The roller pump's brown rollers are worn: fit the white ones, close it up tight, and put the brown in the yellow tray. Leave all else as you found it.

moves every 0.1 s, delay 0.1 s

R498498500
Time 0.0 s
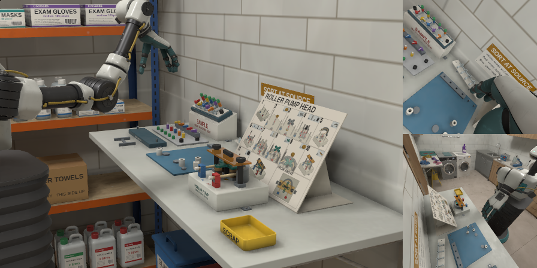C514 R462562700500600500581500559096t515488623i521606624m504606625r487607622l472604602e423572634

Rm500498500
Ri498500500m500481499r500489501l500498501
Ri496500500m500456485r500458494l502476507
Ri495500500m502446462r502437467l506446496
Rm502461457r503451448l507440468
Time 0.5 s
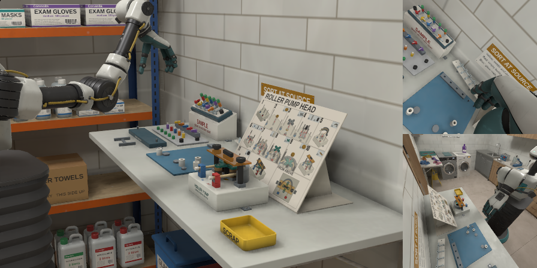C514 R462562700499600500581500559085t515488623i518605624m504570616r487575619l473587608e423572634

Ri498500500m502484471r502479458l505464455
Rl501490466
Rm500499494l500501485
Rt500501500i500499500m500500495r500501495
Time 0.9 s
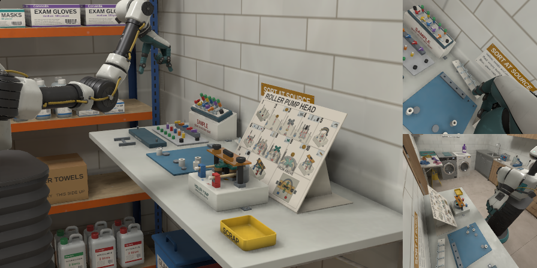C514 R462562700499600500581500559072t515488623i515605624m506544579r490539570l479538564e423572634

Rt500512501i500489501r500501496l501501497
R498497500t500515501i500487501
R498496500t500514501i500485501l500500499
Rt500513500i500486500
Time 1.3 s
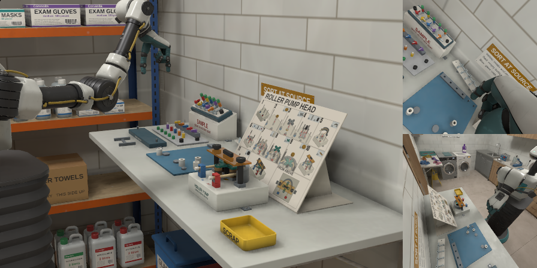C514 R462562700500600500581500559053t515501624i515593625m506544574r490540566l479539560e423571634

Rt500513500i500487500
Rt500513500i500488500
Rt500511500i500495500
Rt500502500i500495500
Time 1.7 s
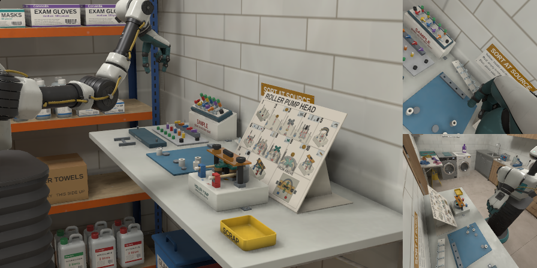C514 R462561700499600500581500559029t515516625i515576625m506544574r490540566l478539560e423571634

Rt500502500i500496500
R497497500t500502500
Rt501518496i501483496m500500498r500500498l501500498
Rt500506499i500494499m500500499r500500499l501500500
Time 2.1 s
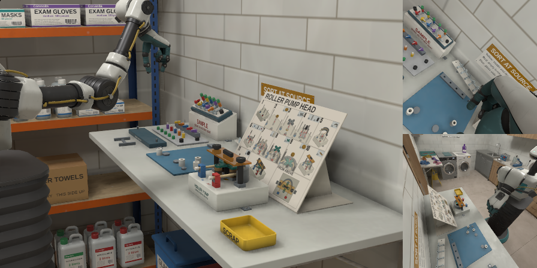C514 R462561700499600500581500559022t515521624i516572625m506544574r490540566l478539559e423571634

Rt499497501i499504501m500500501r500500501
Rt499492502r500500501l500500501
R498498500t500495501
R498493500e500495500
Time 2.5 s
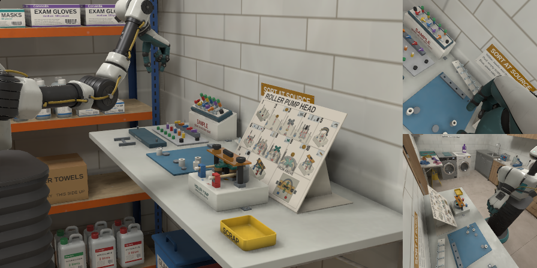C514 R462561700499600500581500559020t515522625i515571625m506544574r490540566l479539559e423571634

R498484499500500499500e499486499
R498476499e499477498
R498472500e500472498
R498477500e500476498
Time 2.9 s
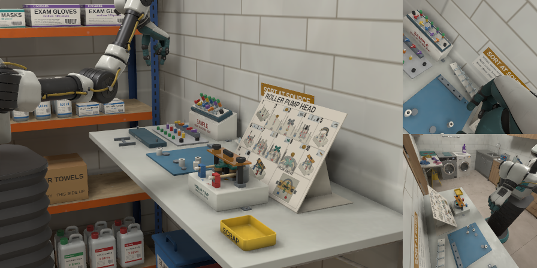C514 R461554700500600500581500559022t515521625i515572626m506544574r490540566l479539560e423565634

R499478500e500478498
R499480501e499480498
R499486501e498485499
hold
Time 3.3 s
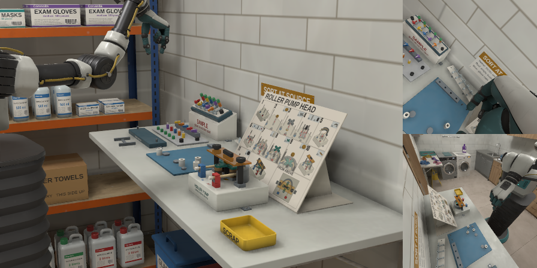C514 R462545700500600500581500559022t515521625i515572626m506544574r490540566l479539560e423555633

hold
hold
hold
hold
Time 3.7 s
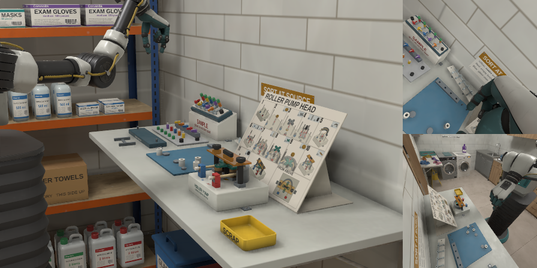C514 R462545700500600500581500559022t515521625i515572626m506544574r490540566l479539560e422554633

B501501499
B504509493
B510522482
B516536471
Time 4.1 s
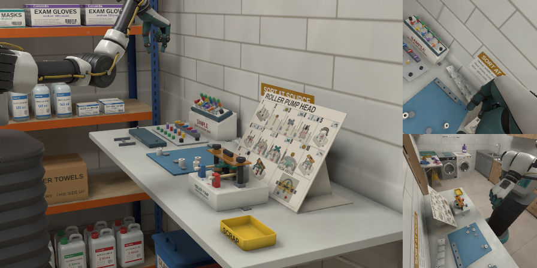C514 R463544699500600501582500558022t515521625i515572626m506544574r490540566l479539560e422554634

B522546463
B525551459
B524550460
B521545464
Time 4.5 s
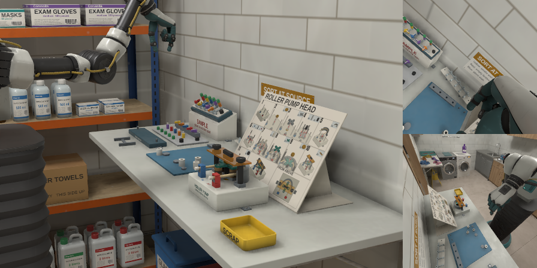C514 R468545711501600500587500549022t515521625i515572626m506544574r490540566l479539560e421553646

B516534472
B510521482
hold
hold
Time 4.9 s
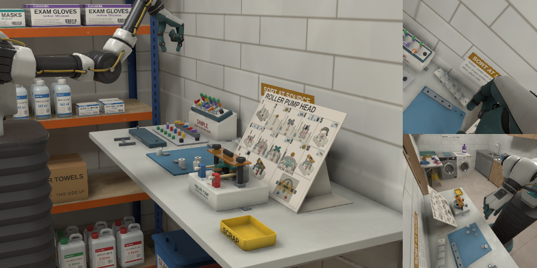C514 R474545715500600500591500542022t515521625i515572626m506544574r490540566l479539560e423554655

hold
hold
hold
hold
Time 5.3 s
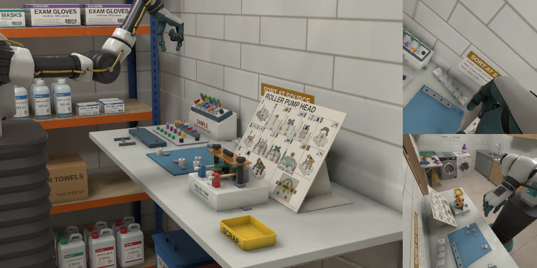C514 R474545712500600500591500542022t515521625i515572626m506544574r490540566l479539560e422554655

hold
hold
hold
hold
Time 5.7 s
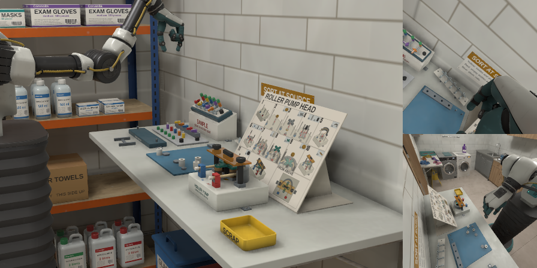C514 R474545714500600500591500542022t515521625i515572626m506544574r490540566l479539560e422554656

R500500500500501500500
R504502500500503499500
R510504499501505498500
R515506497501507497500
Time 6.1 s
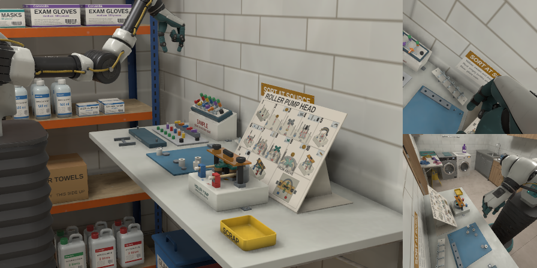C514 R476546713501600500592499540022t515521625i515572626m506544574r490540566l479539560e423554655

R520509495502510496500
R524512493502512494500
R529514490502513493500
R532515488502515491500
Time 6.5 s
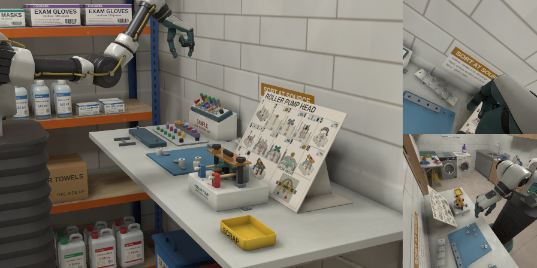C514 R486550711508600502596492526022t515521625i515572626m506544574r490540566l479539560e423557654

R537517484502517490500
R539519481502517488500
R541520477502517486500
R541520474501517484500
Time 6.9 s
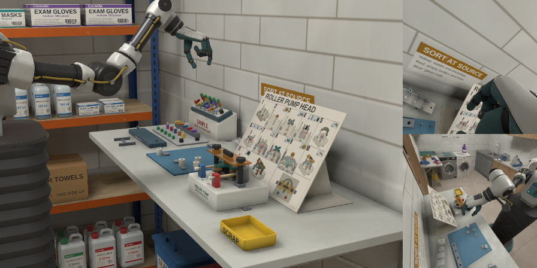C514 R503558703523597501597477502022t515521625i515572626m506544574r490540566l479539560e424563652

R541520470500517482500
R541520467499517480500
R539519465498515479500
R536518465497512477500
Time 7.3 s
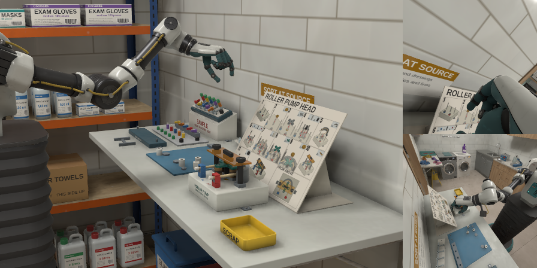C514 R521567689546588492586453479022t515521625i515572626m506544574r490540566l479539560e424572648

R532518465495509476500
R528518466493505476500
R523517470491501476500
R519516475490497476500
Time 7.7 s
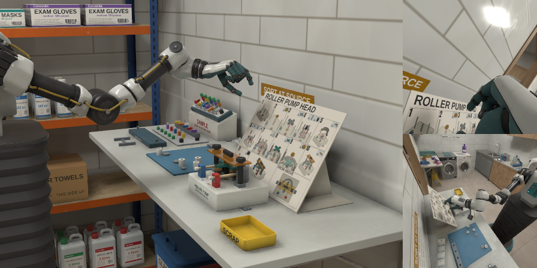C514 R534573676568571481567430475022t515521625i515572626m506544574r490540566l479539560e423582642

R514508485491493476500
R509491498493488477500
R503468512497483477500
R497453521499479478500
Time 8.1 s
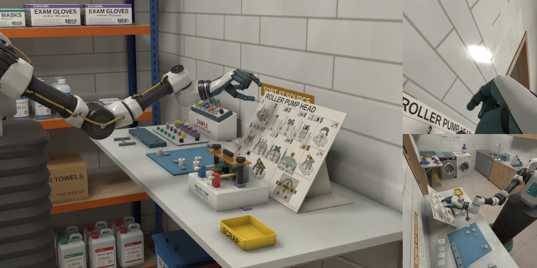C514 R543574670591538484538408493022t515521625i515572626m506544575r490540566l479539560e420592636

R492448526499477479500
R487452528498475482500
R483459528496475485500
R481466526494475488500
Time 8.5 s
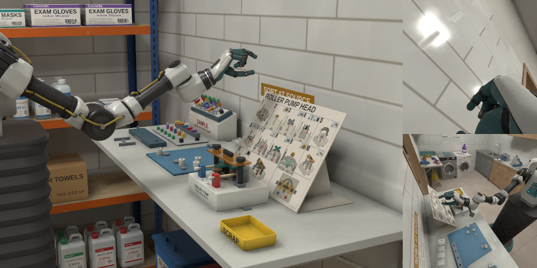C514 R540553682598512516512401503022t515521625i515572626m506544575r490540566l479539560e421592634

R483478519491475492500
R490491506488477496500
R498506493485480501500
R504516483483483506500
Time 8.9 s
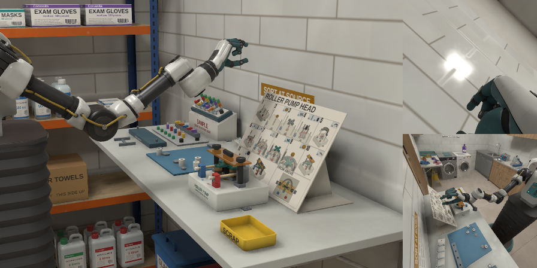C514 R535547689588508546499402520022t515521625i515572626m506544575r490540566l479539560e424592630

R506524475482485509500
R506527470482488512500
R506529466482491515500
R505530461482493517500
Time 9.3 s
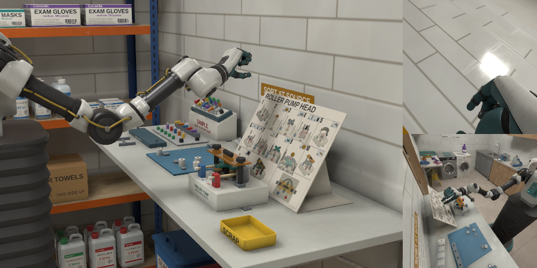C514 R538559679575534557507411544022t515521625i515572626m506544575r490540566l479539560e429592618

R504531456482496518500
R502530451483499520500
R500528449484501521500
R498524448485503520500
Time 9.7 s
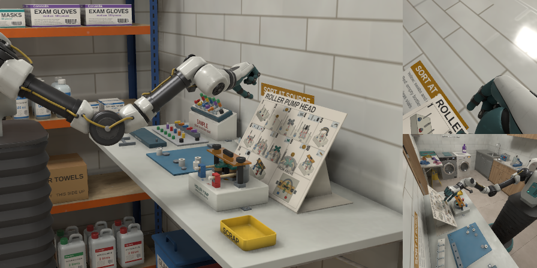C514 R539574659558565548527428564022t515521625i515572626m506544575r490540566l479539560e433590606

R497522445485505520500
R495519445486507520500
R492515446488509519500
R491512449489509518500
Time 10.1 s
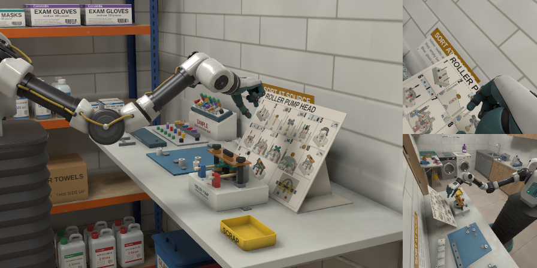C514 R537585635539587530550453573022t515521625i515572626m506544575r490540566l479539560e436587595

R490509450490510517500
R489506455491510515500
R488504458492510513500
R489503462493509512500
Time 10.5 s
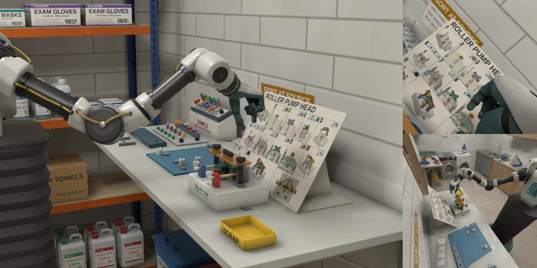C514 R532590614520597513569477569022t515521625i515572626m506544575r490540566l479539560e437584587

R489501467494509511500
R490500472494508509500
R490499476495507508500
R492498481496506506500
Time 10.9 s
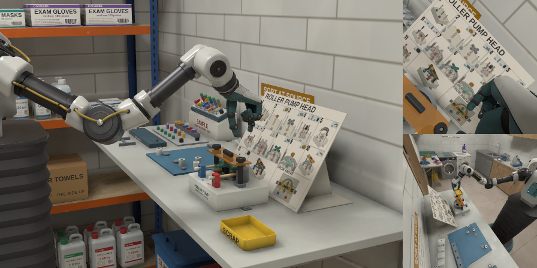C514 R527591600506600503579493561022t515521625i515572626m506544575r490540566l479539560e437582581

R493498486497504504500
R495498492498503503500
R497498496
hold
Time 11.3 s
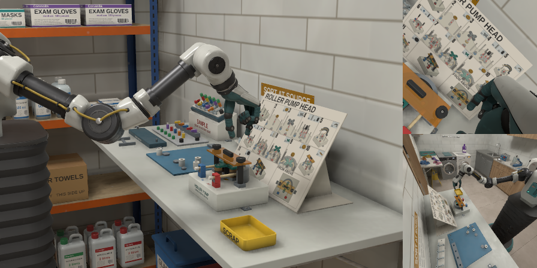C514 R525591594500600500583500556022t515521625i515572626m506544575r490540566l479539560e437581579

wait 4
R498498501
hold
hold
R498514501
R497531501
R497540501
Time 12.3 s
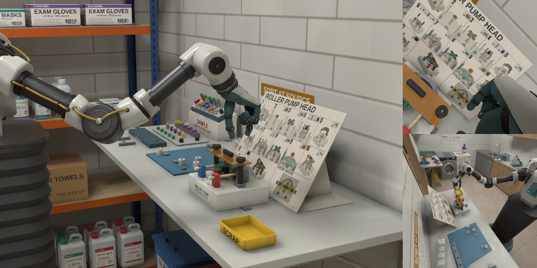C514 R525593594500600500583500556022t515521625i515572626m506544575r490540566l479539560e436582579

R498537502
R498526505
R497514510
R495504515
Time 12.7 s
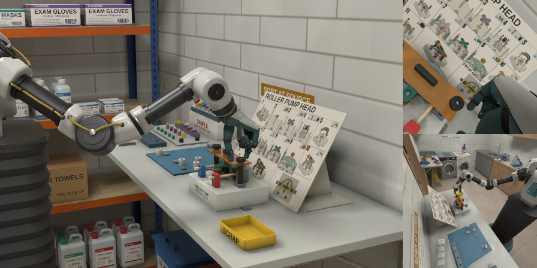C514 R525609595500600500583500556022t515521625i515572626m506544575r490540566l479539560e432589578

R493500519
R486500520501499500500i501501500
R478501516
R477500500i502492500
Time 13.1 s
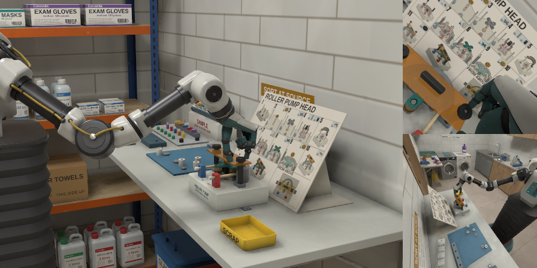C514 R523610601501600500583499556025t515521625i513579626m506544574r490540566l479539560e430592581

R482499483i502491499
R498498469
R513498465
R519498488i499501500
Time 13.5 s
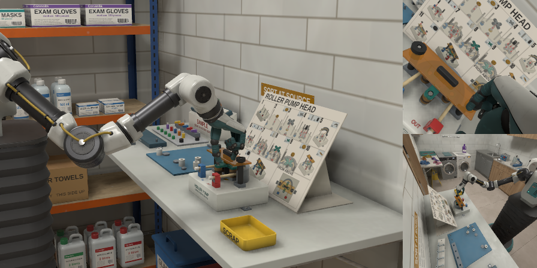C514 R517610597501600500583499556021t515521625i516570625m506544574r490540566l479539560e426594572

R516498516i499502501
R507498530
R498497526
R487497522i501501500
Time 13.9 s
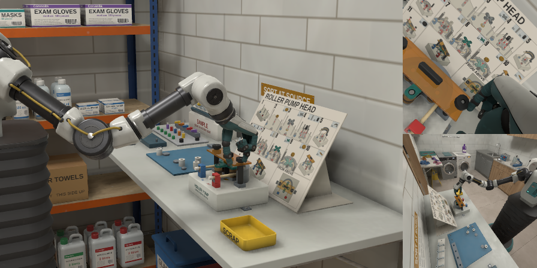C514 R524610596500600500583500556021t515521625i514571626m506544574r490540566l479539560e431591578

R478498514
R476498498i502493499
R482498482i501492499
R498498469i500496499
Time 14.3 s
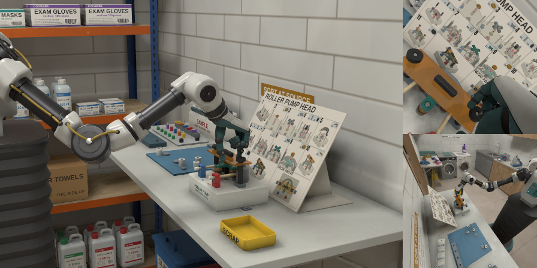C514 R519610603501600500583499556023t515521625i515574626m506544574r490540566l479539560e428595578

R514499468i499499500
R519499490i499502500
R516498516
R507498528
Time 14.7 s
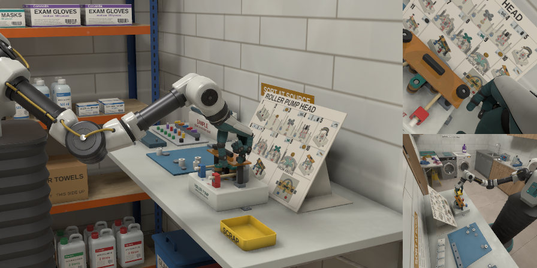C514 R522610592500600501583499556021t515521625i515571625m506544574r490540566l479539560e429591573

R498497525
R486498520i501502501
R479498512
R477498497i502495500
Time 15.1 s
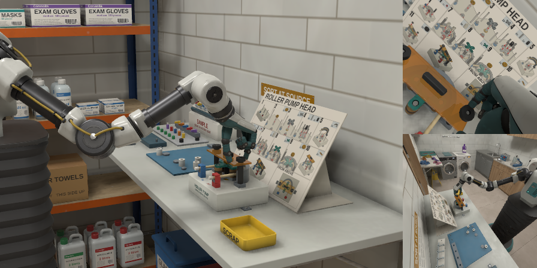C514 R523610602500600500583499556024t515521625i514577626m506544574r490540566l479539560e430592581

R482498482i501493499
R498499470i500494499
R513499467
R519499488
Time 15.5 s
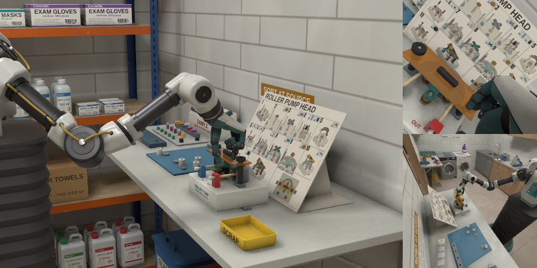C514 R517610597501600500582499557021t515521625i517570625m506544574r490540566l479539560e426594572

R516498515i499502500
R507497528
R498497526
R486497522i501502501
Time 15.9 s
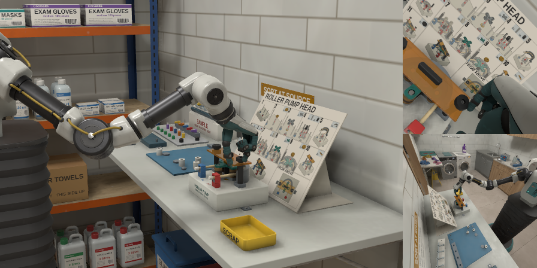C514 R525610596500600500583500556021t515521625i514570625m506544574r490540566l479539560e431591578

R477498515
R476498498i502494500
R482498482i501492499
R498498470
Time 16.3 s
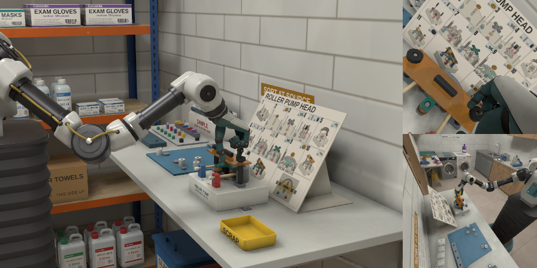C514 R519610602501600500583499556023t515521625i515575626m506544574r490540566l479539560e428595578

R514499467
R519499489i499501500
R516498516
R506497529
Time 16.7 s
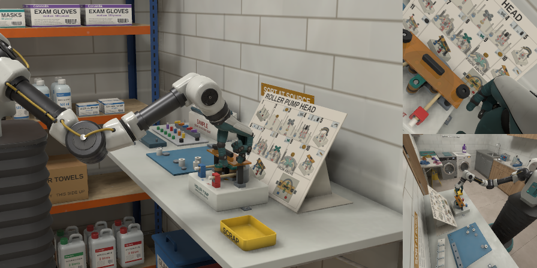C514 R521610591500600500583500556021t515521625i516571625m506544574r490540566l479539560e429591573

R499497525i500501500
R495498516
hold
hold
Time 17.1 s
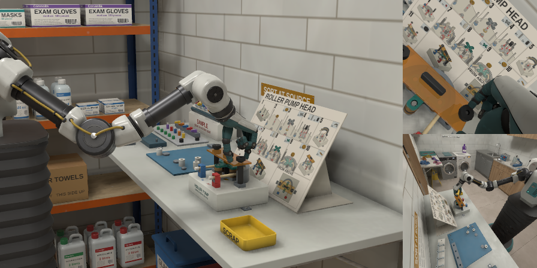C514 R524610601500600500583500556024t515521625i514575626m506544574r490540566l479539560e431591581

Ri501495500
R496499500
R489499503i501493500
R481499506i501492499
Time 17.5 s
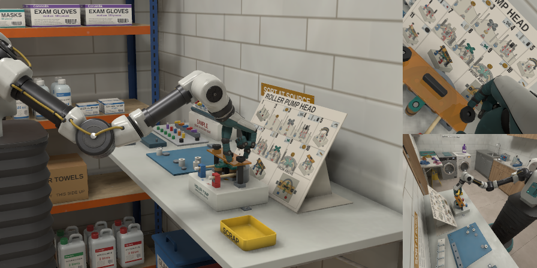C514 R524610601501600500583499556024t515521625i515577626m506544574r490540566l479539560e431592581

R478499497i501491499
R481499484i501490499
R496498471i500495499
R512498466
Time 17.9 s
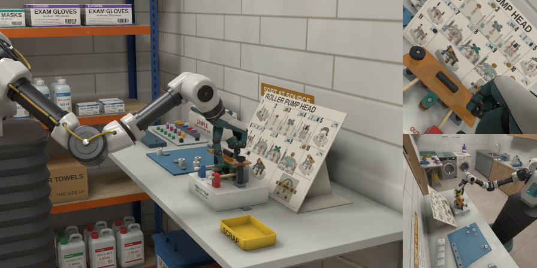C514 R517610600501600500583499556021t515521625i516570625m506544574r490540566l479539560e426595575

R518499486i499503500
R516498514i499505501
R508498528
R499497526
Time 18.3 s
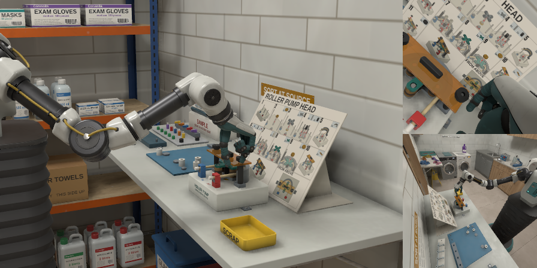C514 R523610594500600501583500556021t515521625i515570625m506544574r490540566l479539560e430591576

R487497522
R478498517
R476498500i502493499
R480499484i502492499
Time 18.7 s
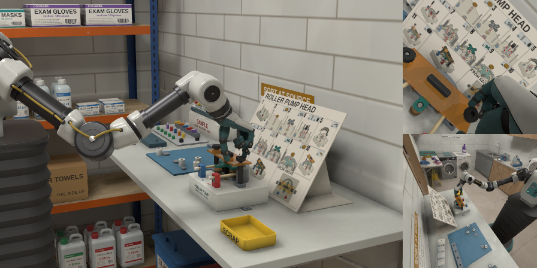C514 R521610603501600500583499556025t515521625i514578626m506544574r490540566l479539560e429594580

R497499470
R513499466i500499500
R519498487i499501500
R516498515
